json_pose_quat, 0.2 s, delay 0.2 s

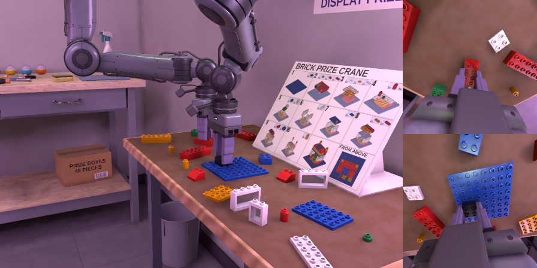R 376 39 27, 0 0 -100, 27 -96 0, 30. L 370 256 31, 0 0 -100, -67 -75 0, 24. Base. Camera 148 -866 332, 18 95 -25, 98 -18 1
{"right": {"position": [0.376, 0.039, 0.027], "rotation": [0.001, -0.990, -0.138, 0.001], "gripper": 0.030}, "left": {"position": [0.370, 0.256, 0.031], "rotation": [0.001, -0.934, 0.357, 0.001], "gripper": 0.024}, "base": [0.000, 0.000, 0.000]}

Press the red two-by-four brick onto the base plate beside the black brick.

{"right": {"position": [0.377, 0.039, 0.016], "rotation": [0.000, -0.991, -0.137, -0.002], "gripper": 0.022}, "left": {"rotation": [0.002, -0.934, 0.357, 0.001], "gripper": 0.015}}
